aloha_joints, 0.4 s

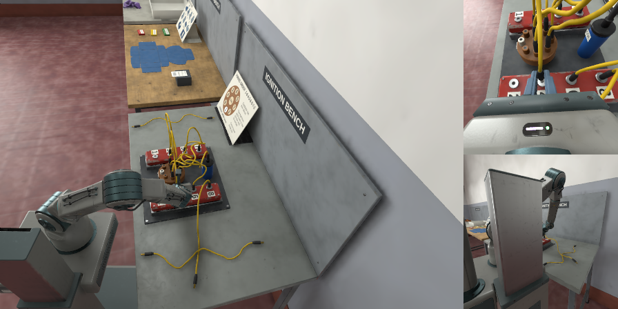R joints 111 45 42 121 44 32 47, 322 -371 143, 74 19 -64, 25 -97 1, 13. Torso joints 563. Base. Camera -518 -511 1210, 70 -8 -71, -3 -100 9
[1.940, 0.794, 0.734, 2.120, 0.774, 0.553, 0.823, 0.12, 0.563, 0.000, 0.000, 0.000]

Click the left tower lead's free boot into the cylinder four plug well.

[1.931, 0.843, 0.725, 2.115, 0.777, 0.519, 0.791, 0.00, 0.563, 0.000, 0.000, 0.000]
